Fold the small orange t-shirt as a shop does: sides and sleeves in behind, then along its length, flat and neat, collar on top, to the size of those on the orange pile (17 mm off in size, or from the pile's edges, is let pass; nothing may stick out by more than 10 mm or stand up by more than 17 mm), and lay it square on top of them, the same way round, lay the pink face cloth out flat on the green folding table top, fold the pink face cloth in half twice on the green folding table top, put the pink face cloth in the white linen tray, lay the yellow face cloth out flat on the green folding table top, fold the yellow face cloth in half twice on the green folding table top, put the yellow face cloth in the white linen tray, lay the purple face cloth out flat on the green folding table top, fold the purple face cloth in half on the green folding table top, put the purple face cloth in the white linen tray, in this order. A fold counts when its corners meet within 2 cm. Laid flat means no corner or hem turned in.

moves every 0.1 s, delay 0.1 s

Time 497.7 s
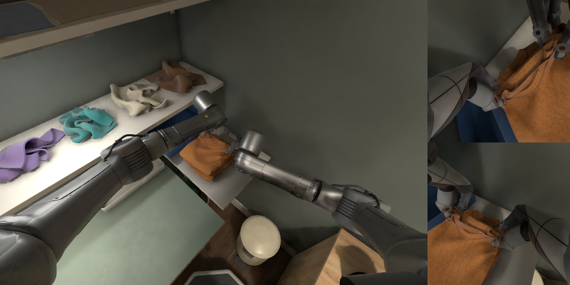C550 R516665378451587507549520585000t517540636i526556636m506556637r489551632e595623292 L488665402457590492440465428003t516464636i524445636m507444637r489448632e443599317

Rt503523492 Lt503479493
R500500499499499500500t503523492 L500499499t503479493
R501501500499499501500t503523493 L500500500t503479493
R502502502499499502500t503523493 L501502501499500501500t503479493
R503503502498498502500t503523492e504494505 L503503502t503479493
R504503503497498503500t503523492 L504504502499500501500t503479493
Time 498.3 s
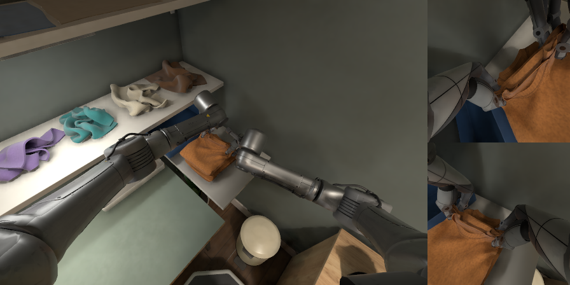C550 R516666378449586505547522585000t516539636i526556636m506556637r489551632e595623292 L489666402457590492440465428003t516464636i524445636m507444637r489448632e446598317

R505504504497498503500t503523492 L504504502499500501500t503479493
R504503503498498503500t503523492 L502502502500499501500t503479493
R502502501498499502500t503523492 L501502500t503479493
R501501500t503523492 L500500499500500500500t503479493
Rt503523493 Lt503479493
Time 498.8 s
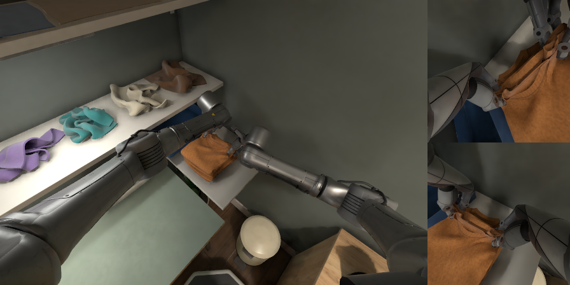C550 R518669380445583499543529585000t517539636i526556636m506556637r489551632e597620294 L490668404455589490442462428003t516464636i524445636m507444637r489448632e453595318

Rt503523493 Lt503479493
Rt503523493 Lt503479493
Rt503523492 Lt503479493
Rt503523492 Lt503479493
Rt503523492 Lt503479493
Rt503523492 Lt503479493
Rt503523492 Lt503479493
Rt503523492 Lt503479493
Rt503523492 Lt503479493
Rt503523493 Lt503479493
Rt503523493 Lt503479493
Rt503523493 Lt503479493
Rt503523492 Lt503479493
Rt503523492 Lt503479493
R500498500t503521493m500492496r500501500 L499498499t502480494i499509497m500507497r500499500
R503495503t501510496i499500499m501502498r500510501 L502495502501501499500t501490496i500499499m500498498r500491501
R506493505t498492498i500516501m501514500r500522501 L505493504502501498500t499506498i501483501m500483500r500481501
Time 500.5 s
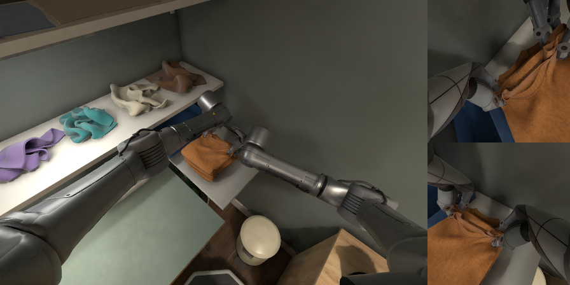C550 R519668380445583499543529585000t516539636i526556636m506556637r489552632e598620294 L491668405456589490441463428003t516464636i525445636m507444637r489448632e455595318

R507492506t497482498i499518499m500526500r500525500 L506492504502501498500t498514499i500480500m499479499r500471501
R506493506501500499500t497479499i499521500m500521499r500515499 L506492504503501498500t497517500i500478499m499484499r500480499
R506493506503501498500t498487499i499513499m500510498r500509499 L507492505503501497500t498511500i500486498m500490499
R506493506504502498500t499496499i500506499 L506493505503501496500t499503500i500494499
R505493505504502498500r500503500 L504493503503501496500
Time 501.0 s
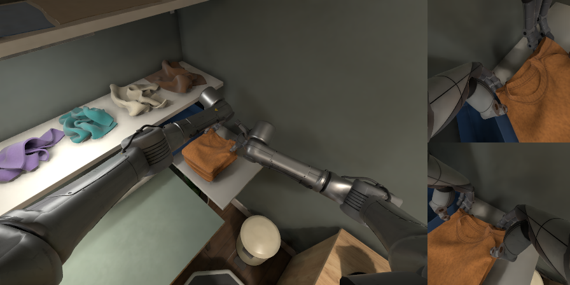C550 R523665384446584502544526586044t514521634i525580636m507581636r488579632e599618295 L495665409460591495438469428042t514479634i525420635m506421635r488419632e458592319

R504493504503502497500t500501500 L502493501504501497500
R503493503503502498500 L502493501504501497500
R502493502503502498500 L502493500503502497500
R503493501502502498500 L502492500503502496500
R503493501502501498500 L502492499503501496500
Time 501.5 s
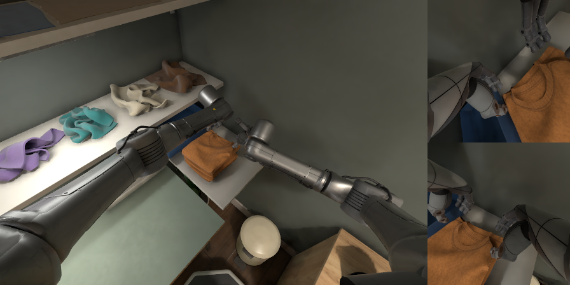C550 R525662387450586509549520585043t514521634i525580635m507581635r488581632e600618295 L498662412465594501435477428043t514479634i525420635m507419635r488419631e454593319

R502493500502501498500 L501492499503501497500
R501492499502502499500 L500492499503501497500
R500491499503502499500 L500491498503501497500
R500491498503501498500 L500491496502501498500
R500491497502501498500e501497503 L500491496502500498500
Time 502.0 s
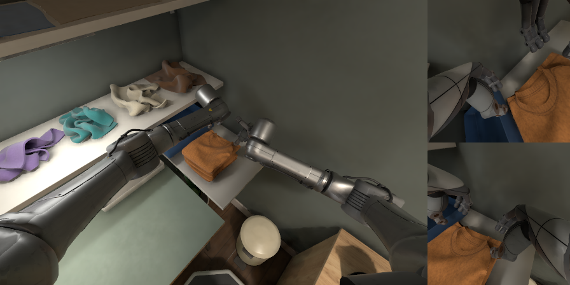C550 R527658388453587514551515584043t514522634i525580635m507581635r488581632e600618295 L499658412471595507432485428043t514479634i525420635m507419635r488419631e448596318

R500491496502502498500e501497502 L500491495502500498500e492499502
R500490495503502498500 L500490494501501498500
R499490493503501498500 L499489494501501498500
R499489492502501498500 L500489492
R499489491502502498500 L499488491501500499500
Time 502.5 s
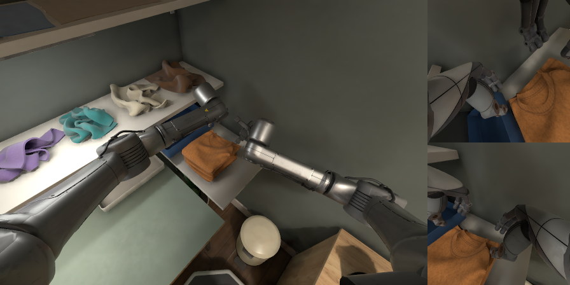C550 R527654386456588519554509584043t514522634i525580635m507581635r488581632e601617294 L500653410474596510431489428043t514479634i525420635m507419635r488419631e441597318

R499488490503502498500 L499488490501501499500
R498488489503501498500 L499488489501501499500
R499487489502501498500 L499487489
R499488490502502499500 L499489489500500499500
R499493494501501499500 L498493493
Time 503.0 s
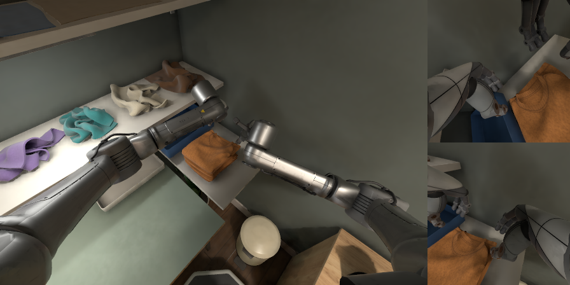C550 R528647381460588525557503582043t514522634i525580635m507581635r488581632e602618293 L500646405475596513430492429043t514479634i525420635m507419635r488419631e435599317

R498498497
hold
hold
L500499499
hold
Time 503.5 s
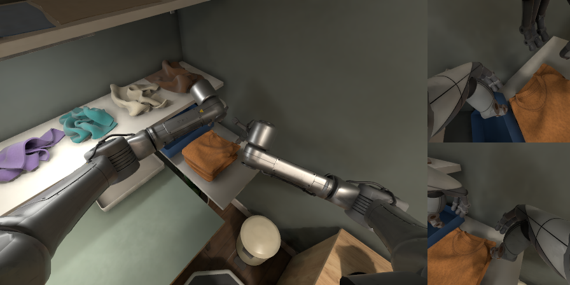C550 R528646380461588525558502582043t514522634i525580635m507581635r488581632e602618293 L500646404476596512430491429043t514479634i525420635m507419635r488419631e434599317

hold
hold
R492500497499499501500e497498505 L494500497498499502500
R485502496497498502500 L489502496496498504500
R481504495495497502500 L485504496494498506500
R478507494493497502500 L484507495492498507500
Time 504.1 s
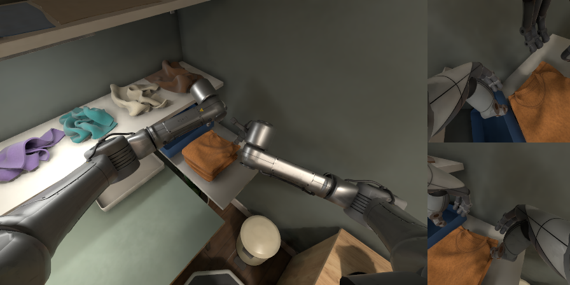C550 R524647379459588523556505583043t514522634i525580635m507581635r488581632e600618294 L498646404473596509432487428043t514479634i525420635m507419635r488419631e434598317

R479510494493497502500 L484509495493498506500
R481511494495497502500 L486510496494498505500
R485512495496498502500 L488512496495498505500
R488513497497498502500e492502503 L491513497496498504500
R491514498e494502502 L492514498
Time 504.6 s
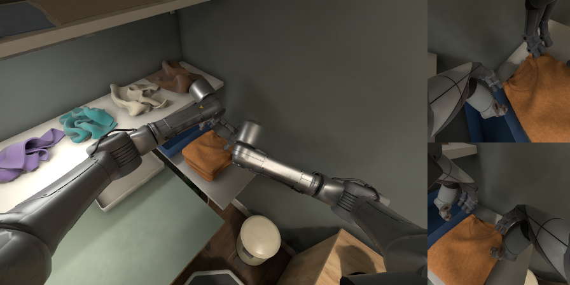C550 R514653376455588511551516584043t514522634i525580635m507581635r488581632e594621296 L490652401462593496437471428043t514479634i525420635m507419635r488419631e436596319

R493516498e493504500 L494515499
R495519498 L495519499
R496520499 L496521499
R498516499 L498517499
R499511499 L499510499
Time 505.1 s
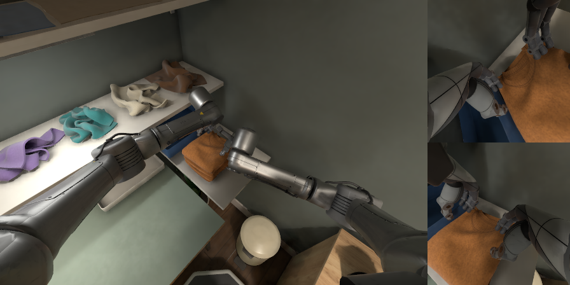C550 R511661376453588509550518585043t514522634i525580635m507581635r488581632e591623295 L487661401461592493438468428043t514479634i525420635m507419635r488419631e438599317

R499505499 L499505499
L499501498
hold
hold
R501499500 L500499500
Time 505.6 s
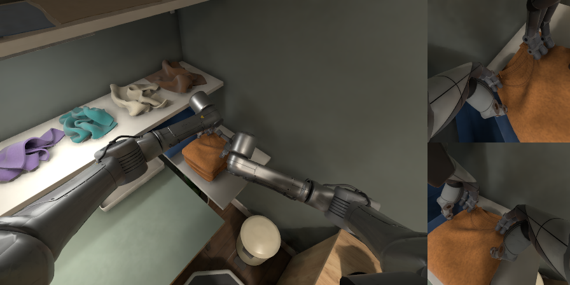C550 R510666376453588509550518585043t514522634i525580635m507580635r488581632e590624294 L487665402461592494438469428043t514479634i525420635m507419635r488419631e439600317

R503499502 L502499501
R504499503 L503499501
R504499503 L502498501
R504499503 L501498501
R504499503 L501498501
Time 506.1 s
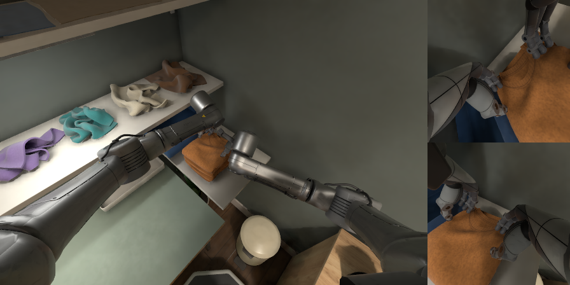C550 R512666378453588509550518585043t514522634i525580635m507580635r488581632e591624294 L488665403461592494438469428043t514479634i525420635m507419635r488419631e441599317

R504500503 L502499501
R503500502 L502499501
R502499501
hold
hold
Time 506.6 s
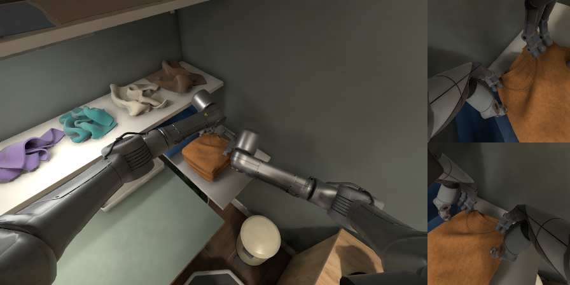C550 R514666380453588509550518585043t514521634i525580635m507580635r488581632e592623294 L489665404461592494438469428043t514479634i525420635m507419635r488419631e444598318

hold
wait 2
R499496498 L499500498
R500492497 L499502498
R500490497e502495505 L499502498
R500490497 L499501499
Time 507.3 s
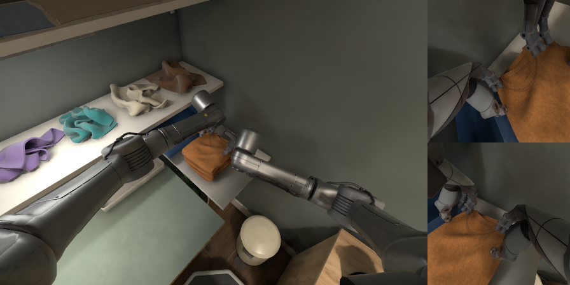C550 R514665379453588509550518585043t514521634i525580635m507580635r488581632e592623294 L489666404461592494438469428043t514479634i525420635m507419635r488419631e444598317

R499491497 L500500500
R499492498 L502500500
R499494498 L502499501
L502499501
R500499499 L502498501
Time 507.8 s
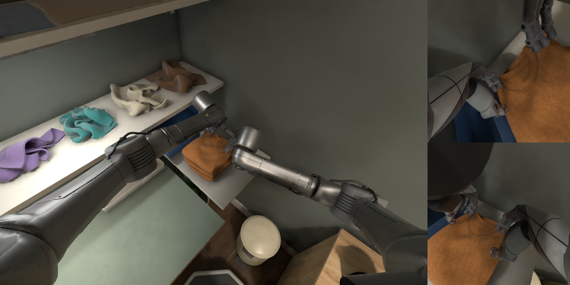C550 R514661379453588509550518585043t514521634i525580635m507580635r488581632e594621295 L490667405461592494438469428042t514479634i525421635m507419635r488419631e447597318

L502498501
L502498501i500498501
R499499499 L501499501
hold
hold
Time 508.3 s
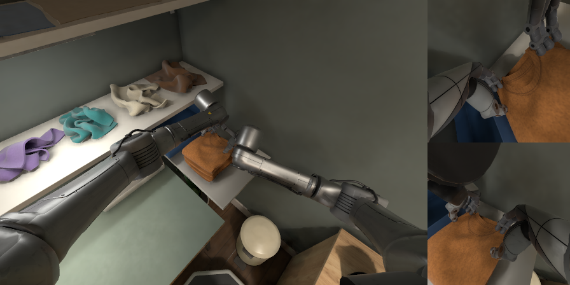C550 R515661379453588509550518585043t514521634i525580635m507580635r488581632e594621295 L491667407461592494438469428043t514479634i525420636m507419635r488419631e450596318

Li500499500
hold
L499497498
R501498496 L499490497
R503498492 L499483496
R504498491 L496483493
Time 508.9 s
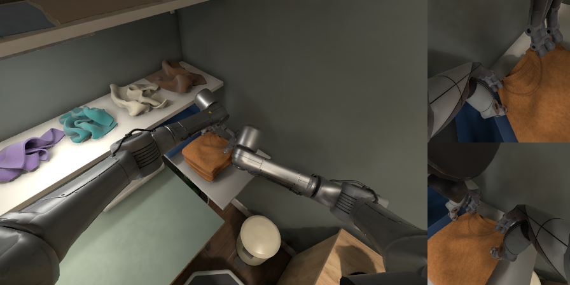C550 R515661378453588509550518585043t514521634i525580635m507580635r488581632e594621295 L491666407461592494438469428043t514479634i525420636m507419635r488419631e449595319

R504498491 L492486490i500501500
R503498491 L490493488
R503498491 L490500488
R504498492 L493508491
R504498492 L496512494
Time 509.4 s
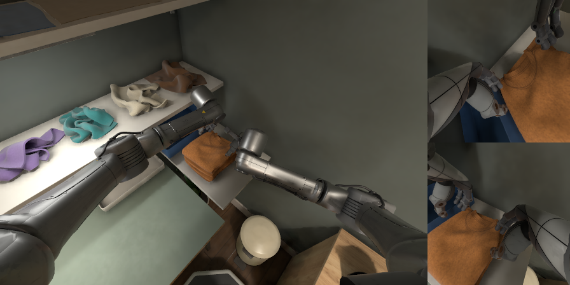C550 R517660374453588509550518585043t514521634i525580635m507580635r488581632e597622292 L488660402461592494438469428043t514479634i525420636m507419635r488419631e439598318

L498512497
R500499498 L499510498
L499505498
hold
hold
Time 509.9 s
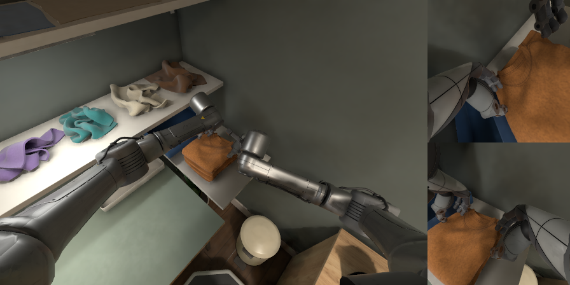C550 R519660372453588509550518585043t514521634i525580635m507580635r488581632e598622290 L487666401461592494438469428043t514479634i525420636m507419635r488419631e440601316

hold
L500501499
L500503499
L499503499
L499503498
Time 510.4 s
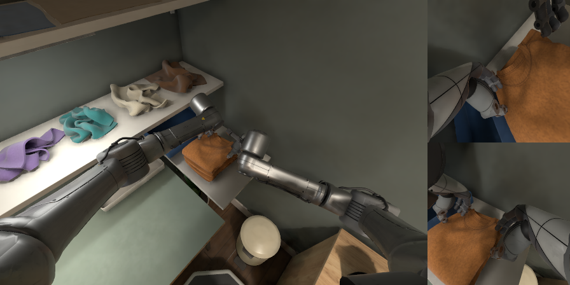C550 R519660372453588509550518585043t514521634i525580635m507580635r488581632e598622290 L487667401461592494438469428042t514479634i525421636m507419635r488419631e440601316

L499502498i500498500
hold
Li501497500
L498501498
Li501497500
hold
Li501496501
L500500499
L501499500
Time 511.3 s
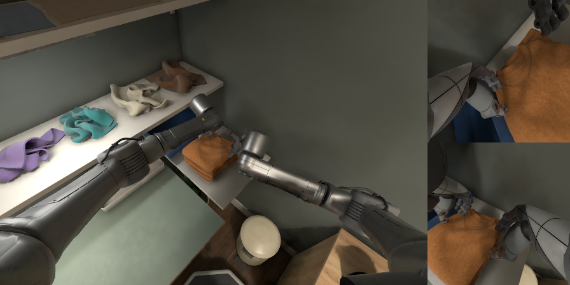C550 R519660372453588509550518585043t514521634i525580635m507580635r488581632e598622291 L487668402461592494438469428042t514479634i525421635m507419635r488419631e441601316

L501499501
L501500501i501495501
L502500501
L502500500i501495500
L502500500i501494500
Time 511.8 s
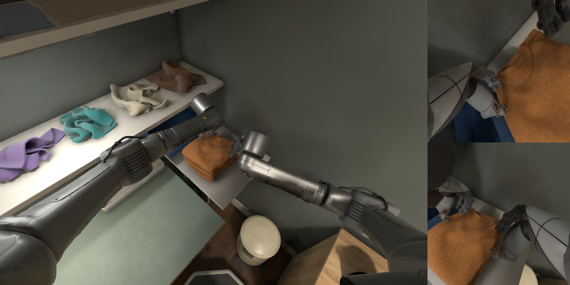C550 R519660372453588509550518585043t514521634i525580635m507580635r488581632e598622291 L488668403461592494438469428042t514479634i525422635m507419635r488419631e443600317

L502499501
Li500493501
Li500494501
hold
hold
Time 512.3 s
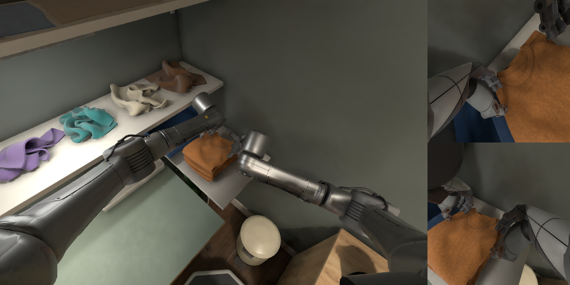C550 R519660372453588509550518585043t514521634i525580635m507580635r488581632e598622291 L489667403461592494438469428043t514479634i525419635m507419635r488419631e445599317

hold
R496499502501500501500
R491500505503500503500
R488500507504500504500e493502502
R486500508505500505500e492502502 Li500496501
R486499508505500505500
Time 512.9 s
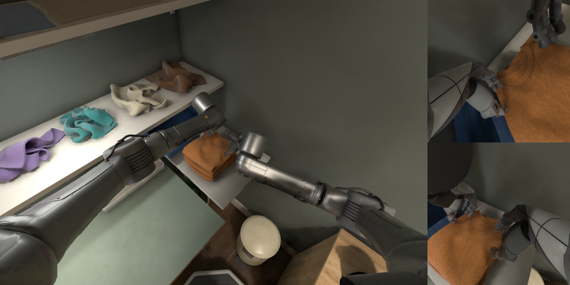C550 R515660375450585513549516585043t514521634i525580635m507580635r488581632e597623291 L489668404461592494438469428043t514479634i525419635m507419635r488419631e445599317

R488500506504500504500
R491500505503500503500 Li501496500
R493500503502500503500
R496501502
R499503500501501500500
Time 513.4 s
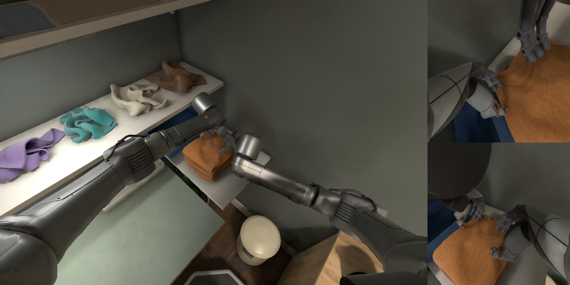C550 R510660378444581517548515586043t514521634i525580635m507580635r488581632e593625290 L489668404461592494438469428043t514479634i525419635m507419635r488419631e445599317

R499507499 Li500497501
R499512498
R499511499
R500508499
hold
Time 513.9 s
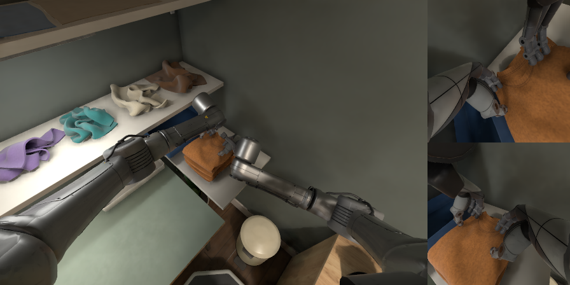C550 R509665379444581518549514586043t514521634i525580635m507580635r488581632e592627289 L489668404461592494438469428043t514479634i525420636m507419635r488419631e445599317

Li500497500
R499499499
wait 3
R499500500
Rr500501500
hold
Li501497500
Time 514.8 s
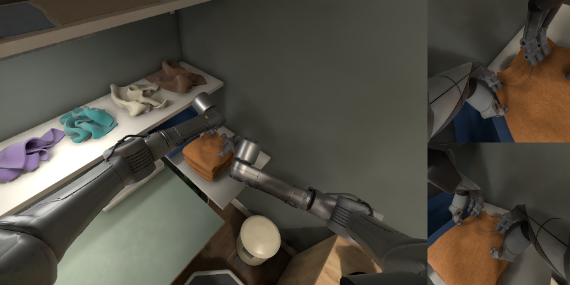C550 R509666379444581518549514586043t514521634i525580635m507580635r489581631e591628288 L489668404461592494438469428043t514479634i525419635m507419635r488419631e445599317

hold
hold
R500501499
R500502499
hold
R499501499r500501500
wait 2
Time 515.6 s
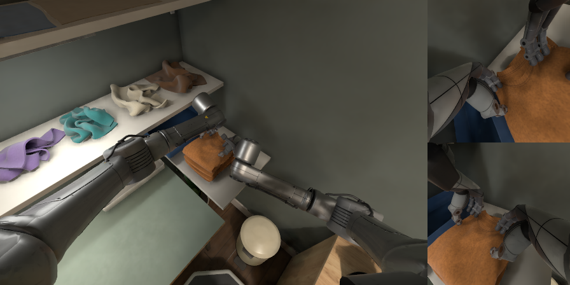C550 R509667379444581518549514586043t514521634i525580635m507580635r489580631e591628288 L489668404461592494438469428043t514479634i525419635m507419635r488419631e445599317

R500500500 L500500500
R502500502 L501500501i500498501
R503499503 L502500501
R502499502 L502500502
R502500502 L502499502
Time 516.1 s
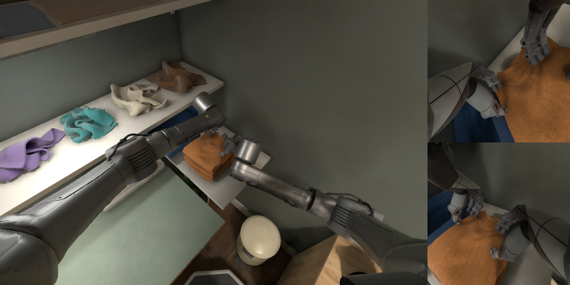C550 R510667380444581518549514586043t514521634i525580635m507580635r489580631e592627289 L490668404461592494438469428042t514479634i525421635m507419635r488419631e447598318

R502500502r499502500 L502499501i500495500
R502499502 L502499501
R502499502r499503501 L502499501i500495500
hold
Rr500502501
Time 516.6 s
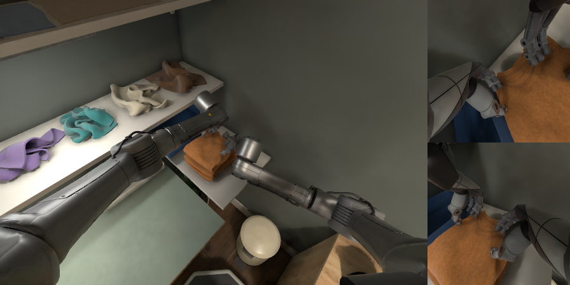C550 R512667381444581518549514586043t514521634i525580635m507580635r488581631e592627289 L492668406461592494438469428043t514479634i525420635m507419635r488419631e450597318

hold
hold
hold
R501500501 L500500500
R503500502 L501500501
R504500503r500501500e503496505 L502499501i501496501
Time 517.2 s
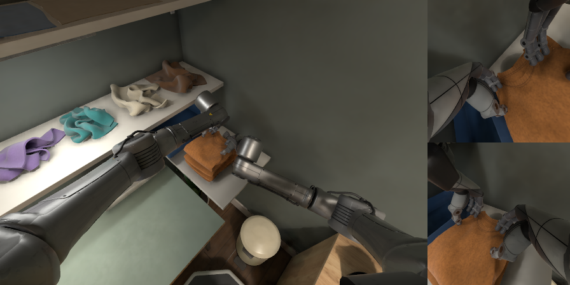C550 R512667382444581518549514586043t514521634i525580635m507580635r488581632e592627289 L492668407461592494438469428043t514479634i524420635m507419635r488419631e451596318

R503500503 L502499501
R503500503 L503499501
R503499503r500502500 L502499501
R503499503 L501500501
R502500502r500503500 L501500500
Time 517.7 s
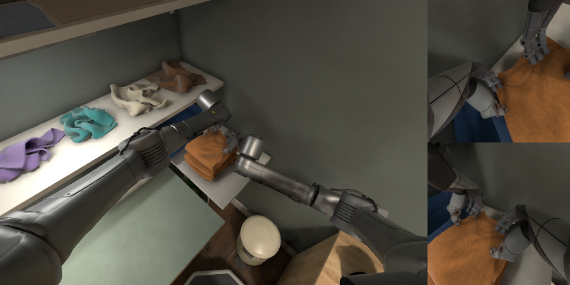C550 R514667384444581518549514586043t514521634i525580635m507580635r489580631e594625290 L493668408461592494438469428043t514479634i525420636m507419635r488419631e456594319

R501500501 L501499499
hold
Rr500503501 Li501494501
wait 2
R501500499
R502500499 Li500494500
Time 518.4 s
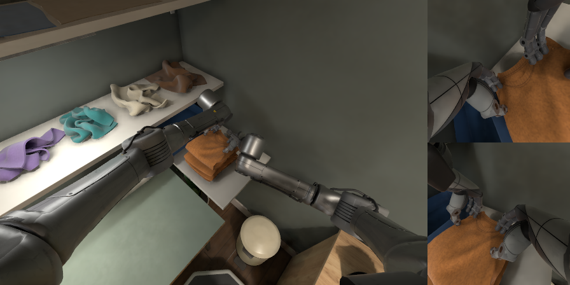C550 R515667385444581518549514586043t514521634i525580635m507580635r489581631e594625291 L494668409461592494438469428042t514479634i525420636m507419635r488419631e458593319

R503500499r499502501
R503500499
R504499499
R504500499
R502500499r499502500
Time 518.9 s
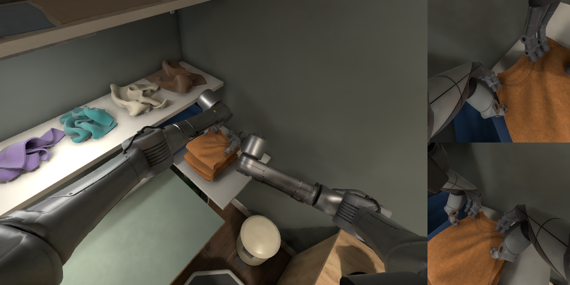C550 R516667385444581518549514586043t514521634i525580635m507580635r489581632e595625290 L494668409461592494438469428043t514479634i525420635m507419635r488419631e458593319

hold
hold
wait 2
R500492498 L498492497t500497500i501499501m500502500r500502500
R501484497 L498484497t500496499i500501500m500501500r500505500
R502480497 L499480496t501491498i499506499m500502499r500506500
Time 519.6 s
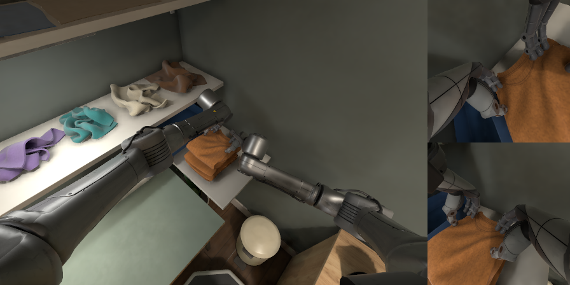C550 R517666384444581518549514586043t514521634i525580635m507580635r488582632e596624290 L494667409461592494438469428043t514478634i525418636m507420635r488419631e457593319

R503480495r500499500e509492504 L501479494499500499500t501486497i499509498m500504499
R505484491r501498500e511493501 L503482491497499497500t500502500i500501500m500500501r500499500e493493504
R508489488 L505486490495497494500m500500501r500497500
R510493486 L508489488493496490500
R513494484 L509490487491496488500t499503501
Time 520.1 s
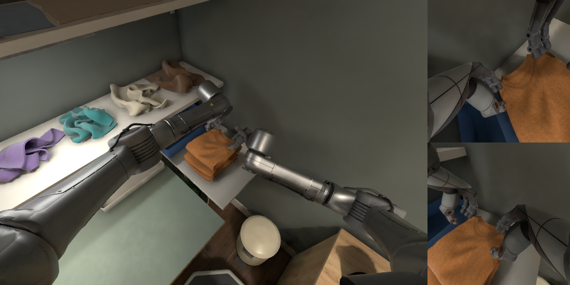C550 R520657381444581518549514586043t514522634i525580635m507580635r489581632e601622289 L496658406465593490438469428034t515473633i525423635m507422636r488423631e449592320

R514494482 L509492486490495487500
R515495481 L511493485490494485500
R514495482 L511494483491494485500
R513496484e516494489 L510493484493495487500
R511496486e514494492 L509494485495495490500
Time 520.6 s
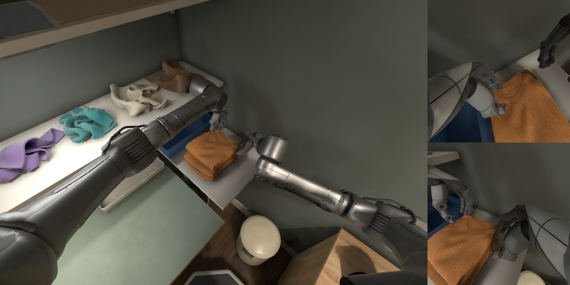C550 R528655372444581518549514586043t514522634i525580635m507580635r489581632e610621281 L503654399489596473438472427038t514476634i525422635m507422636r488422631e445595319

R509496488e511495493 L508495485498496492500
R506497491 L505495483501496494500
R504496493499499499500 L502494481504497496500
R504495495497500497500 L497495476507497496500
R503495495496500496500 L493495470509496496500
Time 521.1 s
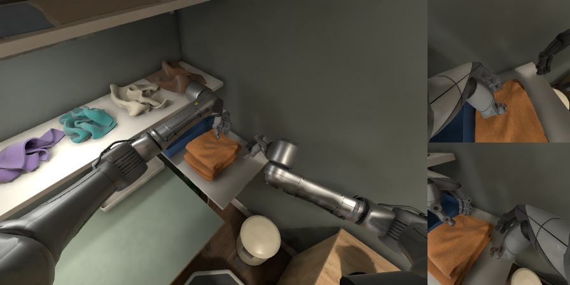C550 R534653366445581518549514586043t514522634i525580635m507580635r489581632e616619277 L508651390507595471440480423038t514476634i525422635m507422636r488422631e437604314

R502496495496500496500 L488495467511496496500
R502496496496500496500 L485496465512497495500
R502496497496500495500 L484497465513497495500
R501497497496500496500 L484498467513498495500
R500497498497500497500 L484499472513498496500
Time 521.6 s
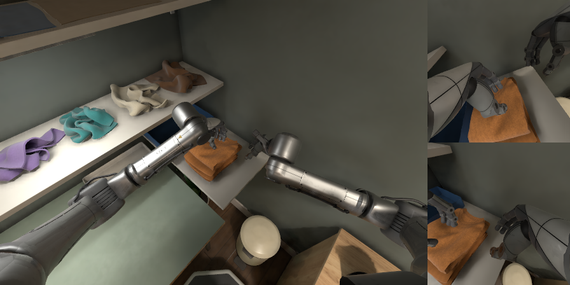C550 R536652364451586512550517585043t514522634i525580635m507580635r489581632e617615281 L503649374516598493445504416038t514476634i525422635m507422636r488422631e420622295

L484500477512498496500
L484501480511499496500
L483503482512500496500
L483504483512500496500
R499499499 L483505484512500496500
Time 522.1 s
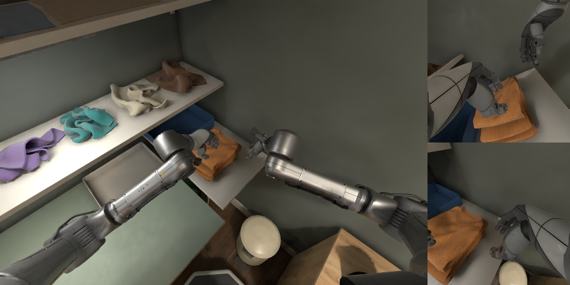C550 R536651364453588509551518584043t514522634i525580635m507580635r489581632e616614283 L494649363524596517449527419038t514476634i525422635m507422636r488422631e409633274

R498499500 L483507485512500496500
L482509486513501496500
R498499500 L483510488513501496500
R498499500 L483510490513501495500
R498499501 L484511491512501495500
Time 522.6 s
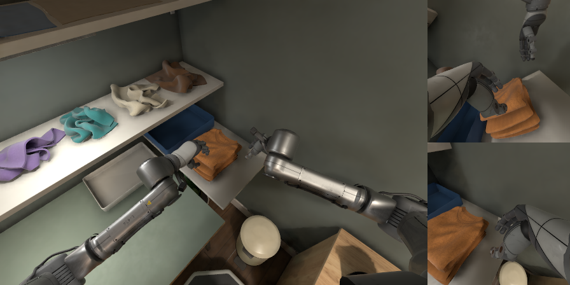C550 R536651365453588509551518584043t514522634i525580635m507580635r489581632e616615283 L486651357531588536451547427037t514476634i525422635m507422636r488422631e403639253

R498499501 L486512493512501495500
R497499501 L488513496512501494500
R497499502 L490513499511501494500
R494499505 L491514503511501493500
R491499508 L492516506510502493500
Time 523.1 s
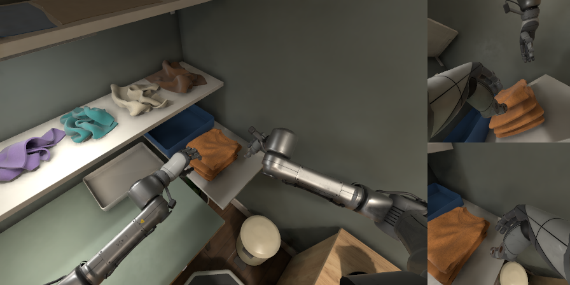C550 R535651366453588509550518584043t514522634i525580635m507580635r489581632e615615285 L479657355541573555456568441037t514476634i525422635m507422636r488422631e402641238

R488500510 L493517508509502493500
R486499512 L493515509508502494500
R488498511 L494512507506501495500
R491499507e492498511 L496509505504501497500
R495499502 L499504502
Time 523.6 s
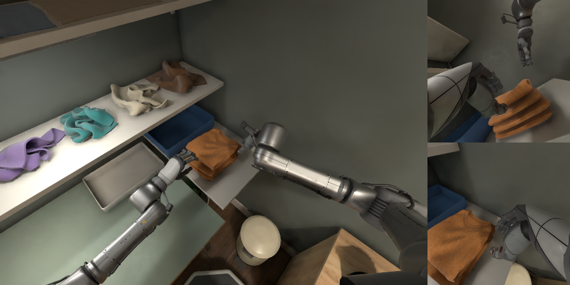C550 R529651372453588509550518584043t514522634i525580635m507580635r489581632e609616290 L476665359551558564464582455037t514476634i525422635m507422636r488422631e404642239

L500500500
L500499499500500500500
hold
R500499500
hold
